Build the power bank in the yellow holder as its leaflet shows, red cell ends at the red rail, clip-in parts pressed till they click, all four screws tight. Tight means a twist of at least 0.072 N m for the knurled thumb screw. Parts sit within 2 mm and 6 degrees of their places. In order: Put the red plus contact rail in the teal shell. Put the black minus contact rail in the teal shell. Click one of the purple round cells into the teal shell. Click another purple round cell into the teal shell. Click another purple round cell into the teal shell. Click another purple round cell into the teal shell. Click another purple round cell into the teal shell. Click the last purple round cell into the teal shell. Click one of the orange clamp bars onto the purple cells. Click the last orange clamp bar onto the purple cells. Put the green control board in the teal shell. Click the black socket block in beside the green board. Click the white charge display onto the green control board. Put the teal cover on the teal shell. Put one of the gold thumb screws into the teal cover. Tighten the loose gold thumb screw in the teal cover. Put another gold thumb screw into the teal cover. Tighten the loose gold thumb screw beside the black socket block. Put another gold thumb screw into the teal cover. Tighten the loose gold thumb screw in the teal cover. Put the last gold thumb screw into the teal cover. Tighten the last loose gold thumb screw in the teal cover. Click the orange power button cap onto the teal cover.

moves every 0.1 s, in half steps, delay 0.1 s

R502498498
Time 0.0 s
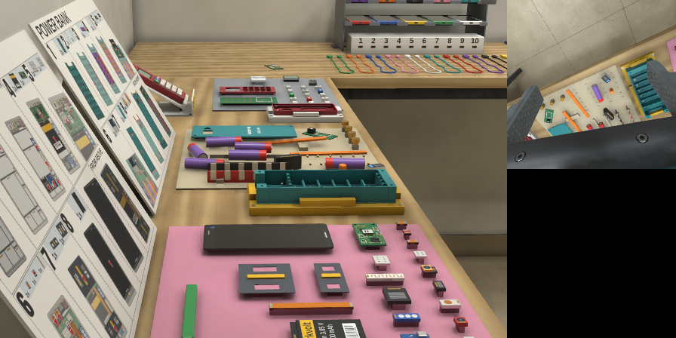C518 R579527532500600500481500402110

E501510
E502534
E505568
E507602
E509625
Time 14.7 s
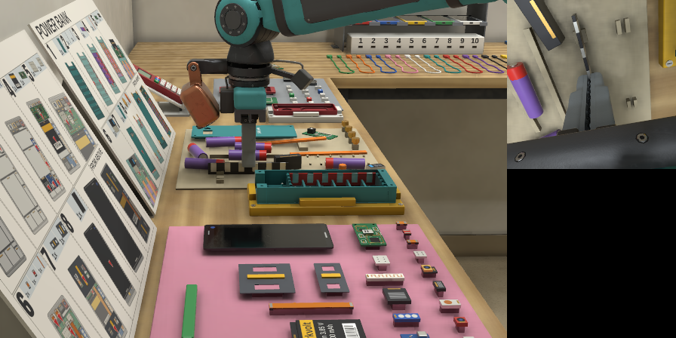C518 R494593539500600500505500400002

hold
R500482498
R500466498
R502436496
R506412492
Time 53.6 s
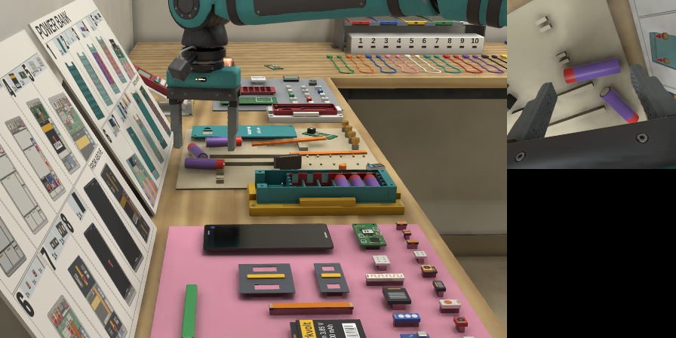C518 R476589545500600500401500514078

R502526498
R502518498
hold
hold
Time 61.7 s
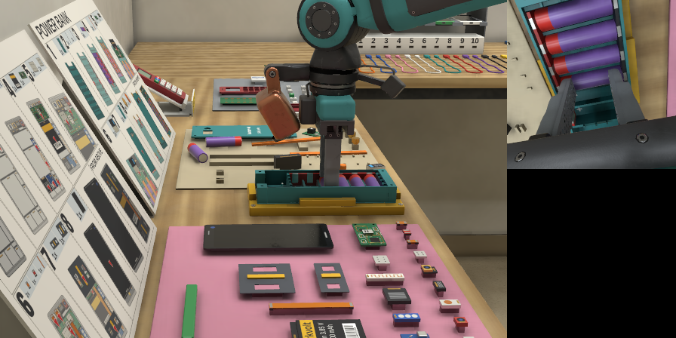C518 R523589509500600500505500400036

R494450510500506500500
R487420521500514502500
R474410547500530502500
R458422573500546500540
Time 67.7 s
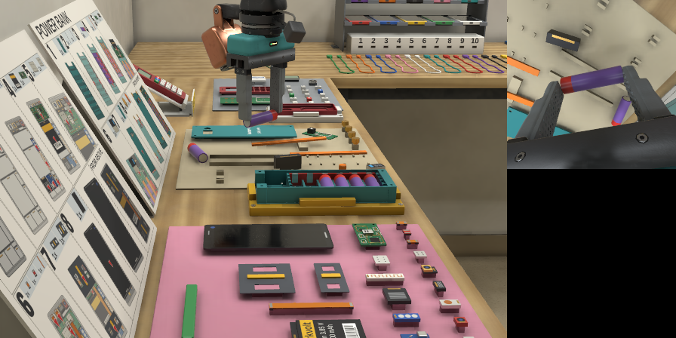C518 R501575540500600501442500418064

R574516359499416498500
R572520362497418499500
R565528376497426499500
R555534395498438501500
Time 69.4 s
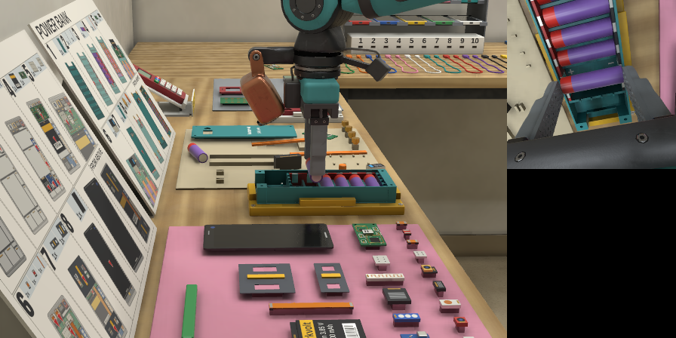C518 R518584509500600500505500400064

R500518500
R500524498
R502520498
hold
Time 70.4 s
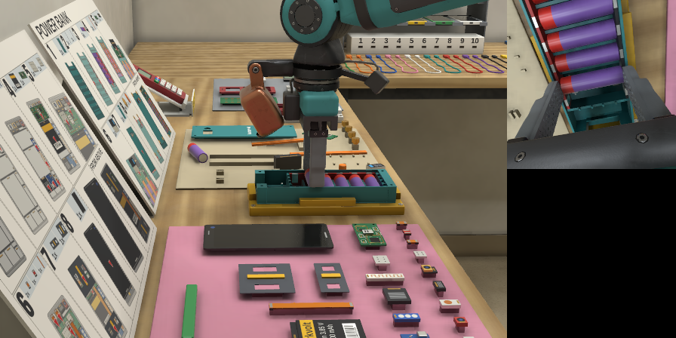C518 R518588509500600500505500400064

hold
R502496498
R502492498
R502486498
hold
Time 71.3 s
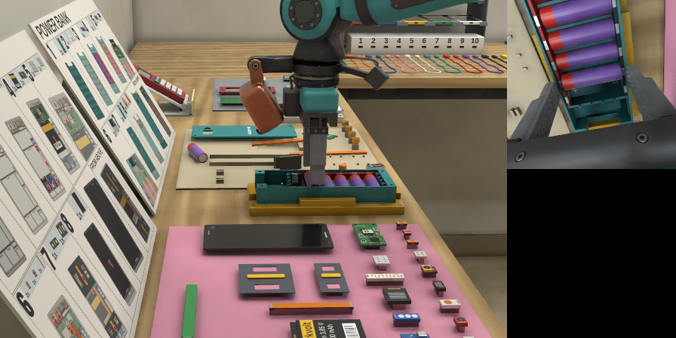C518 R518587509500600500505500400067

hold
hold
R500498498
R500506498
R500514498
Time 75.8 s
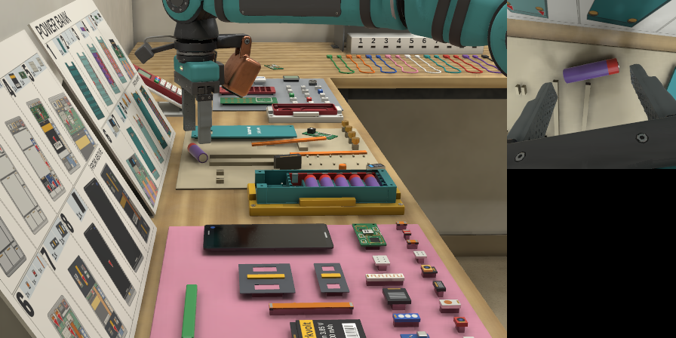C518 R472588561500600500464500593078

R503530497
R503526499
R501518498
hold
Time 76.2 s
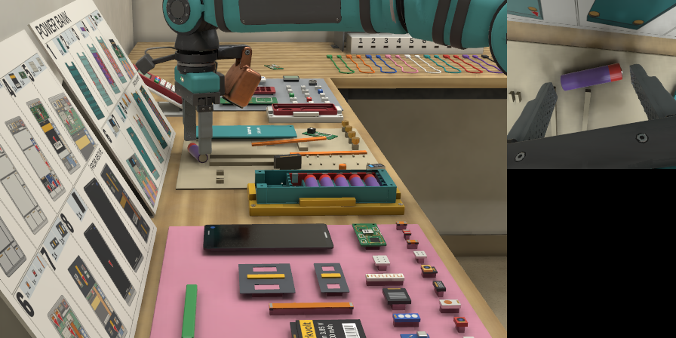C518 R472593560500600500464500593078

hold
hold
R503496499502500501460
R503496499502500501460
R503496499500500500460
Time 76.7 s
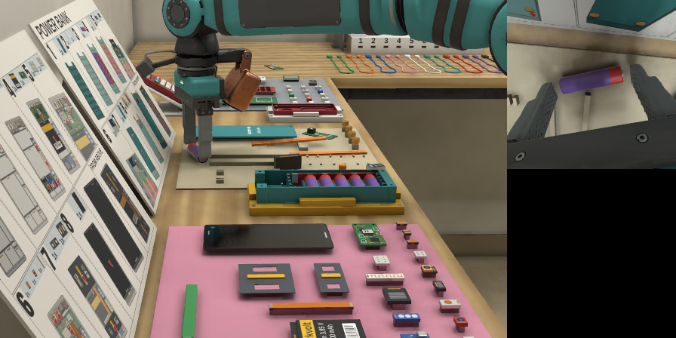C518 R472593560500600500464500593078

hold
R501498498500500500460
R501498498500500500490
R501498498500500500490
R501498498500500500490
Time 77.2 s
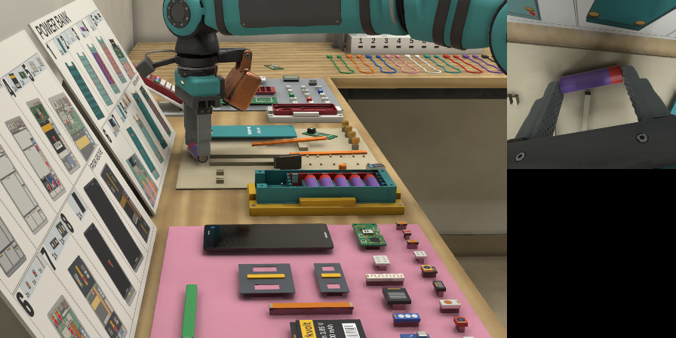C518 R472593560500600500464500593064

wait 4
R501486498
R501472496
R504444495
R507420492
R516404481500504500500
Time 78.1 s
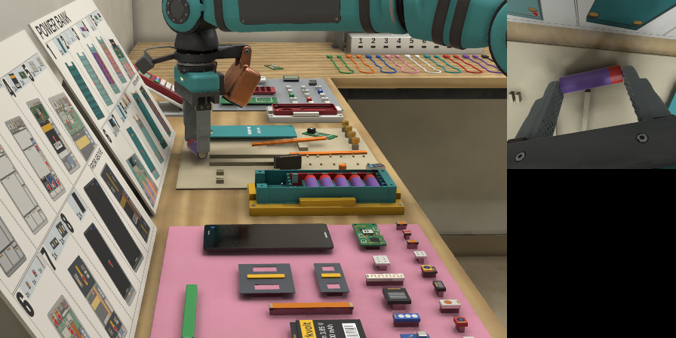C518 R472589560500600500464500593064

R526402465500506500500
R546416441500510500500
R562436420502514501500
R576464402500518500500
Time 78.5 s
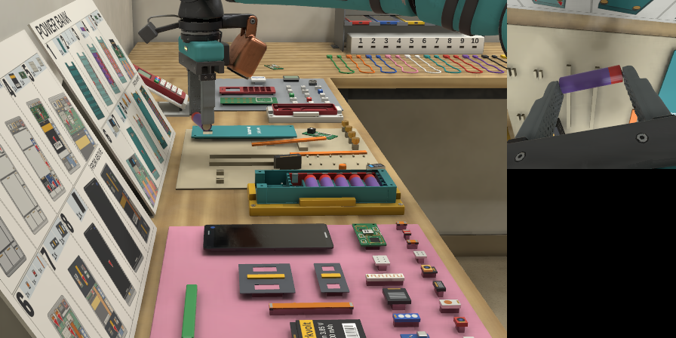C518 R476576555500600500467500594064

R583488391500518500500
R588504385500520500500
R591510384500520500500
R591512385500520500500
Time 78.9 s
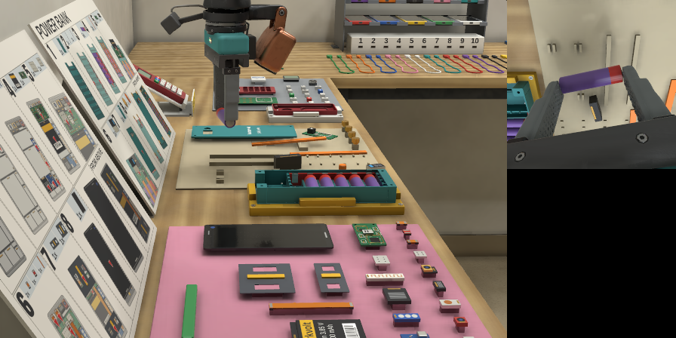C518 R488574539500600500476500597064

R591512385500520500500
R589518387498520498500
R585524393498518498500
R574530405498516498500
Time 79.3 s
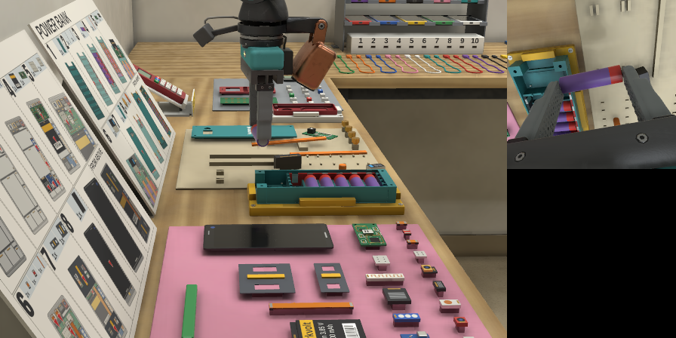C518 R502577522500600500487499599064

R561534420500512500500
R546530442500510500500
R531524460
R518512477500504500500
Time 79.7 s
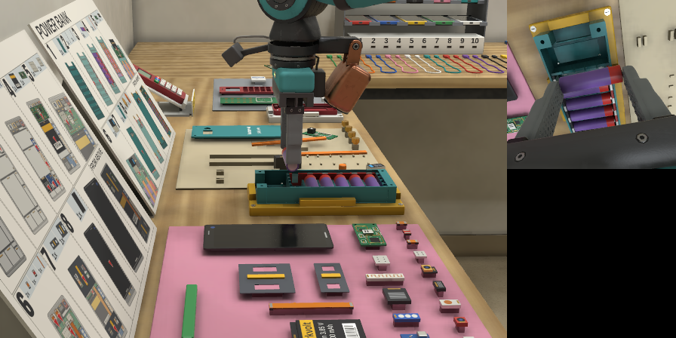C518 R511582511500600500494500600064

R509506488
hold
hold
hold
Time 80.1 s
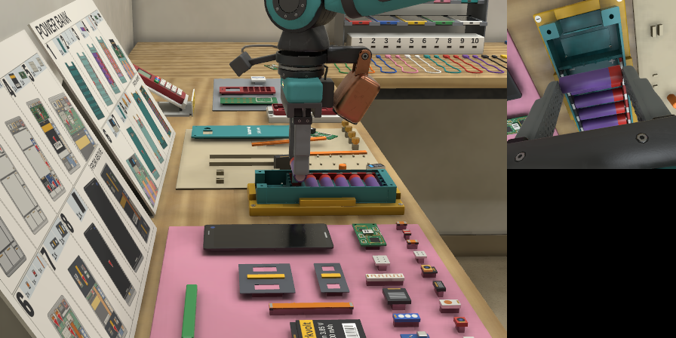C518 R512583509500600500495500600064

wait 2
R502498498
R500500500
R500504500
R500510500
R502518498
R502524498
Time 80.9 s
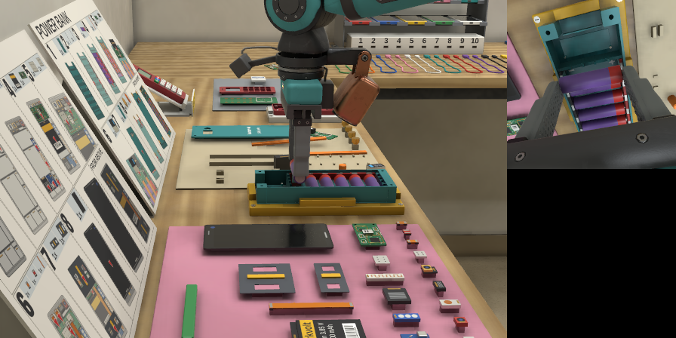C518 R512585509500600500495500600064

R502520498
hold
hold
hold
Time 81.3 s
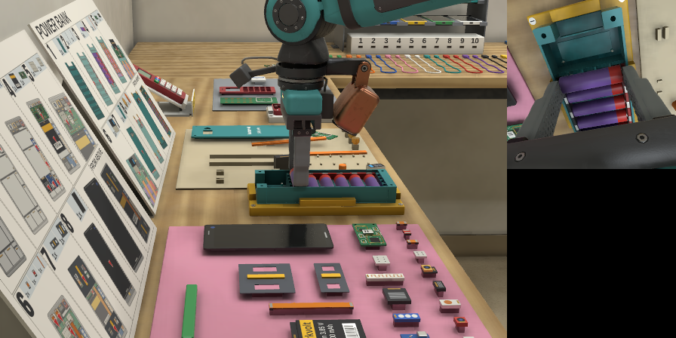C518 R512588509500600500495500600064

hold
R500498498500500500510
R500498498500500500507
hold
hold
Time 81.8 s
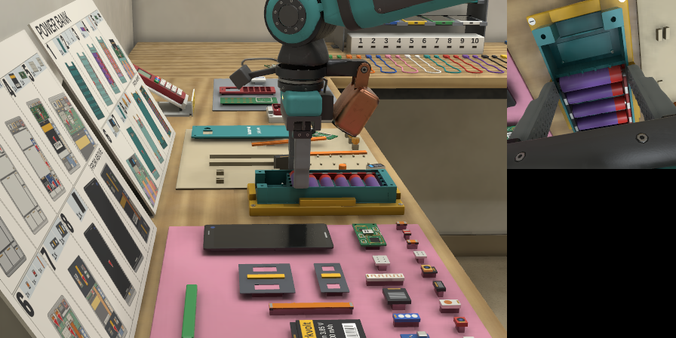C518 R512588509500600500495500600071

R502494498
R504488498
R506486498
hold
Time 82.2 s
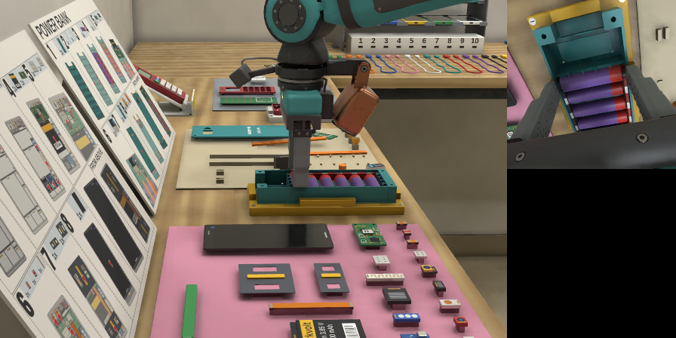C518 R512587509500600500495500600071

hold
hold
R500496498500500500465
hold
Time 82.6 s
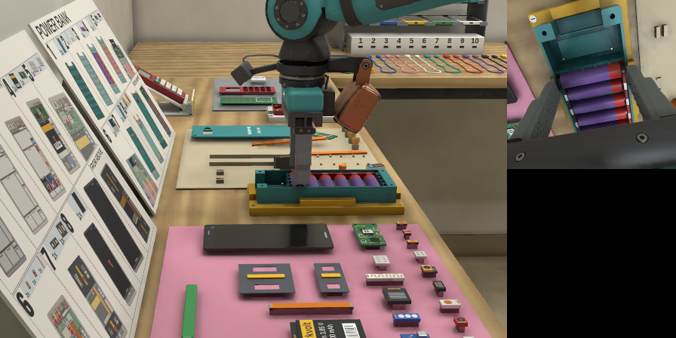C518 R513587509500600500495500600067

hold
hold
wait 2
R502502498
R502510498
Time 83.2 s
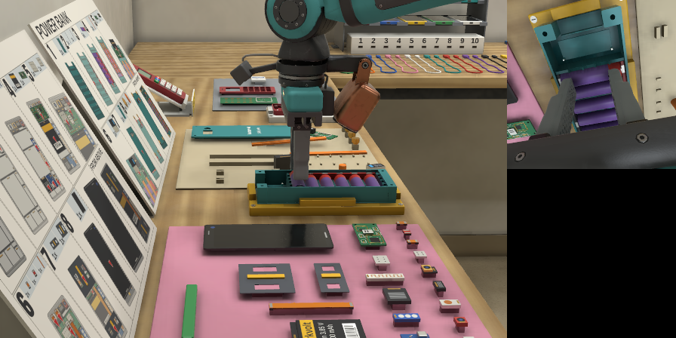C518 R512587509500600500495500600036

R502518498
R502524498
R502522498
hold
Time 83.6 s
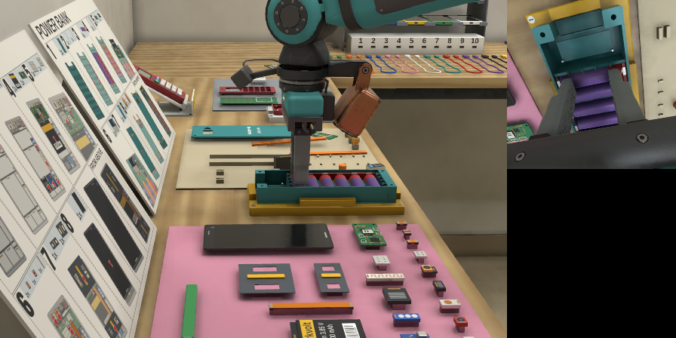C518 R513589509500600500495500600036

hold
hold
R500496498
R500480500500498500500
R502450506500490500500
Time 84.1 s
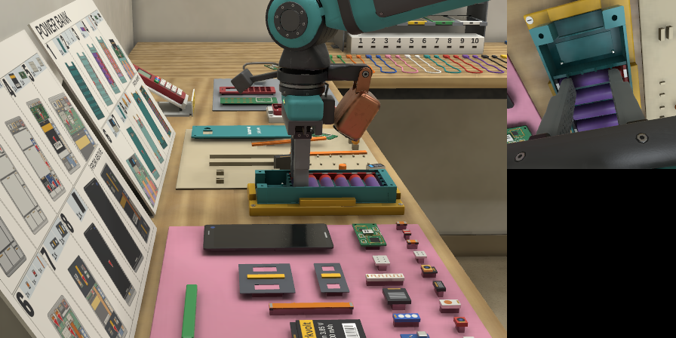C518 R512589509500600500495500600036

R501418516500478502500
R502408536500454502500
R499416554500428502486
R500444573500406502500
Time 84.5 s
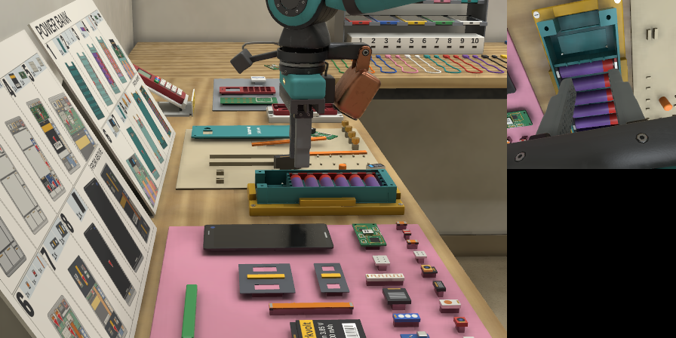C518 R512579512499600500481500598036

R500472584500394502500
R500492590499386504500
R499502591498382503500
R500504591498380503500
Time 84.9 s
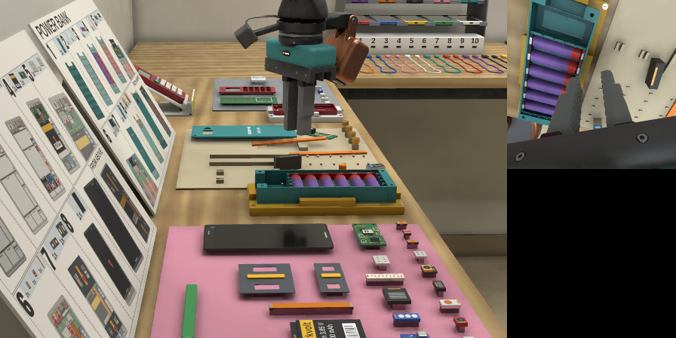C518 R512574525499600498433500574022

R500508591499380501500
R501506591498382501500
R501508592498382501500
R501506591496382501500
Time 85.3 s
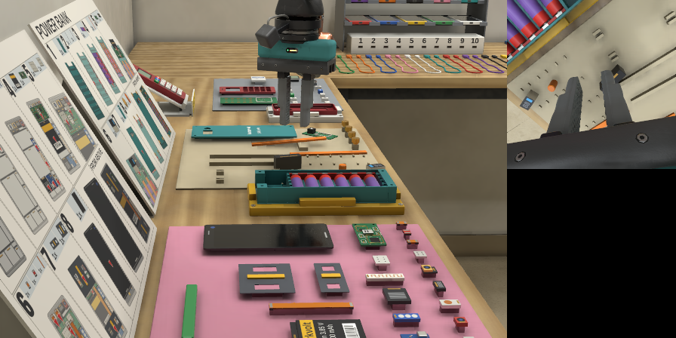C518 R512576539500600496402501520022

R502508593496380501500
R501508592498380500500
R502508594498380500500
R503508592498380499500
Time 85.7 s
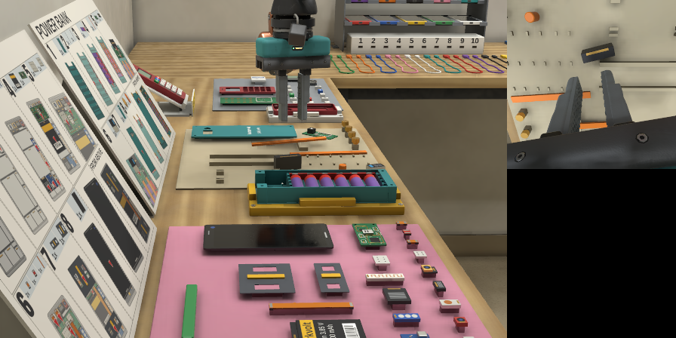C518 R512577553503600495409500458022

R503508593498380499500
R501512592498382499500
R501516589499384499500
R502528583499396498500
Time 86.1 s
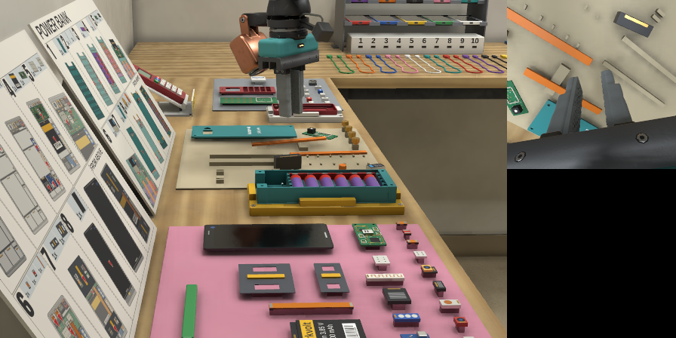C518 R512579568506600496451500413022

R503538572501410497500
R502536554501432498500
R502532536502452498500
R502518520500472498500
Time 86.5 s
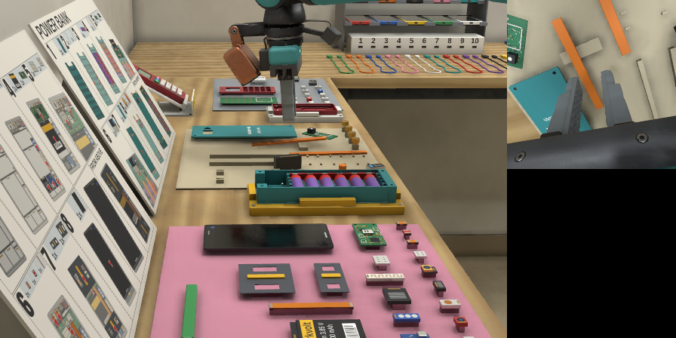C518 R512585579509600500496500400022

R502508508500486500500
hold
hold
hold
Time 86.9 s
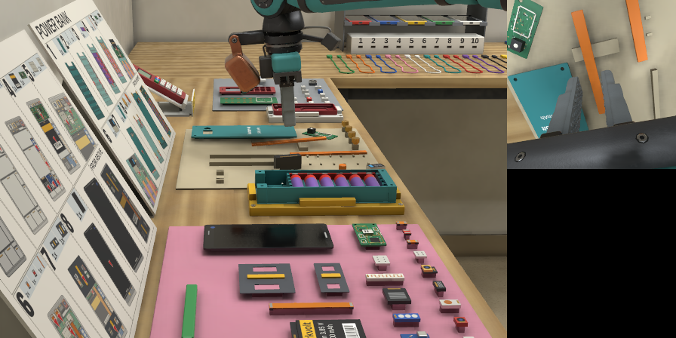C518 R512587581509600500505500400022

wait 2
R500502498500500502500
R500510496500500504500
R500522496
R502532496500500504500
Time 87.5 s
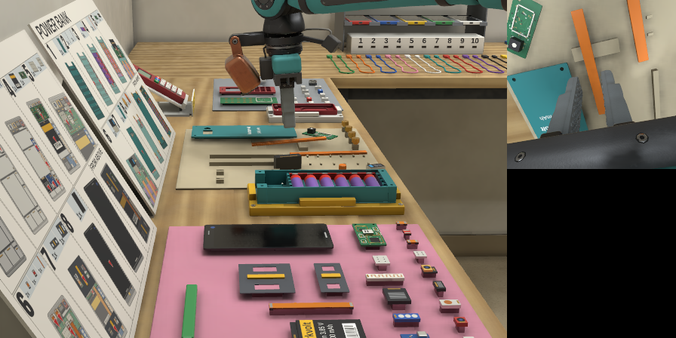C518 R512588580507600500505500400022

R502538498
R502536498
R502524498
hold
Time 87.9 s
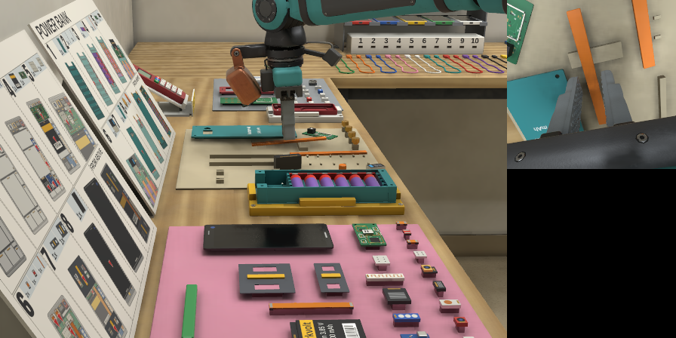C518 R512594580507600500505500400022

R500502498
hold
R500498498502500500478
hold
hold
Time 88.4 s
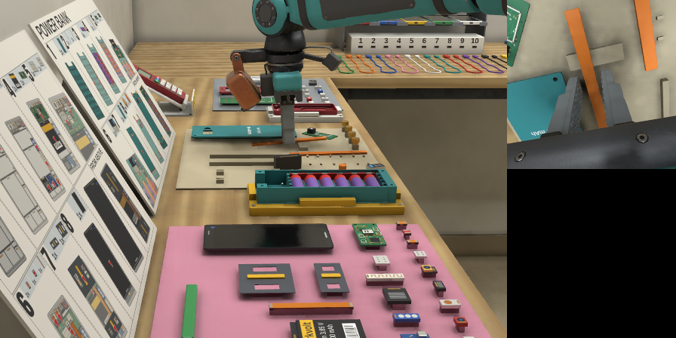C518 R512595580507600500505500400013

R502496498500500500500
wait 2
R502484498
R502466496
R502438492
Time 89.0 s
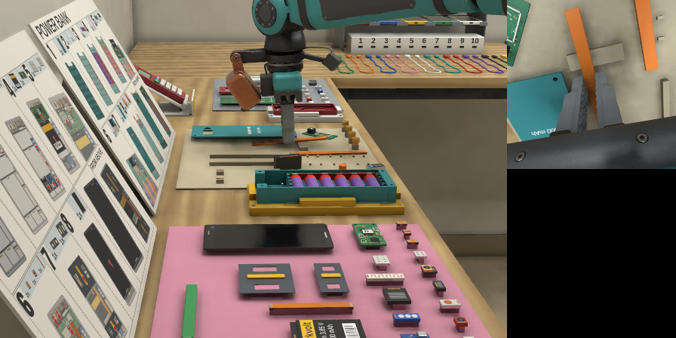C518 R512594580507600500505500400011

R505414482
R508404458
R513406432500500502500
R520430399
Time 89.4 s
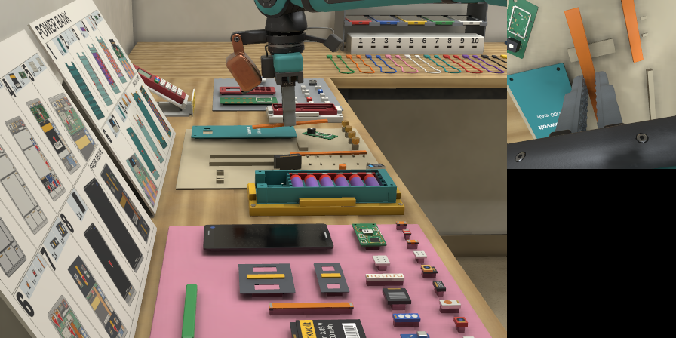C518 R512583577507600500505500400011

R525458375500500504500
R528482359
R531498351500500504500
R531506347500500504500
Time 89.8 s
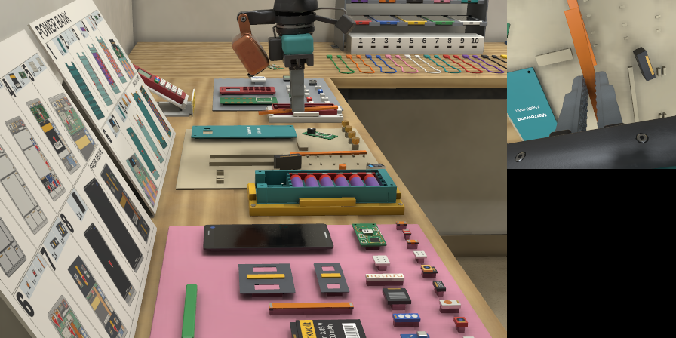C518 R516576559505600501505501400011

R531510345
R531512345498500504500
R531512345498500504500
R531516349498500506500
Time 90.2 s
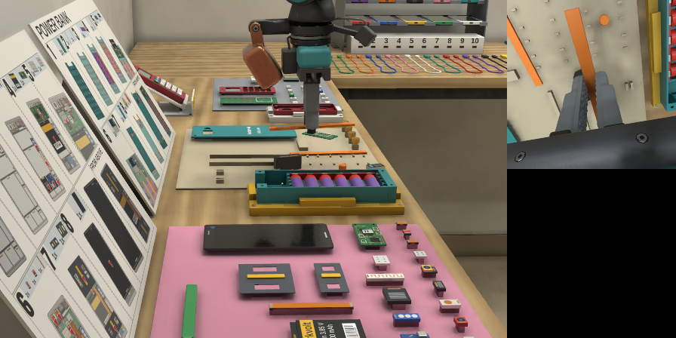C518 R520578536503600501505501400011

R530520353
R528528369500500504500
R523534389
R518534419
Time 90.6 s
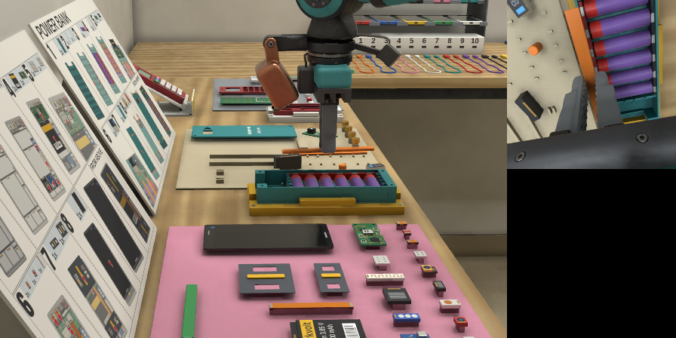C518 R524582515501600501505501400011

R512528445
R507516468498500502500
hold
hold
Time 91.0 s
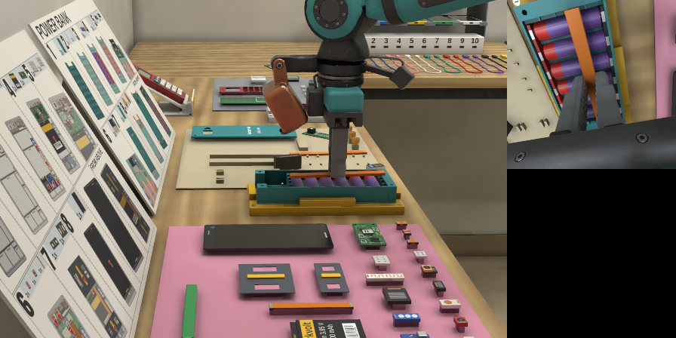C518 R526586506500600500505500400011

hold
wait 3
R502498500502500502500
R502500500502500504500
R502504500
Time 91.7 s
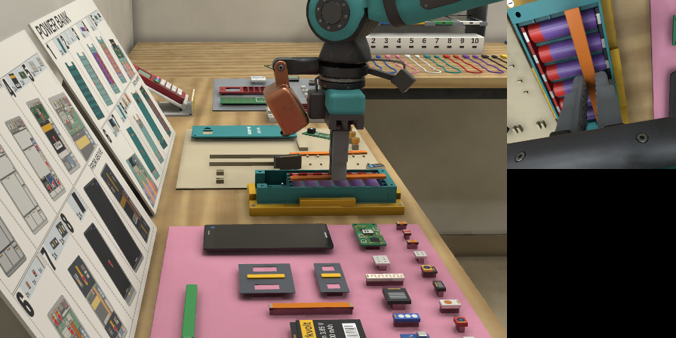C518 R526587506500600500505500400011

R502508500
R500514498
R500520498
R500524498
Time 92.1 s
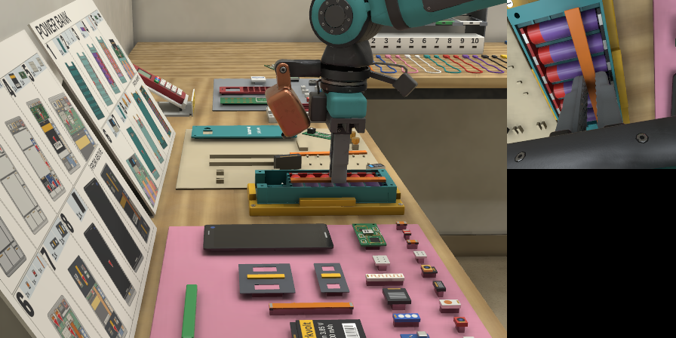C518 R526588506498600500505500400011

R502524498
R502526498
hold
hold
